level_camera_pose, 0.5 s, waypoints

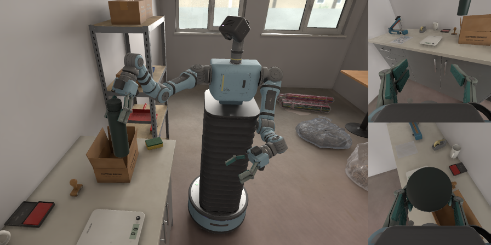R -263 412 707, -28 75 -60, -91 1 42, 63. L 216 645 656, -88 30 -37, -37 9 93, 96. Camera 1695, 0 53 85, 100 0 0
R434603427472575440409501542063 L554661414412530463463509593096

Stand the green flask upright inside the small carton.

R407603442455577454428500569040
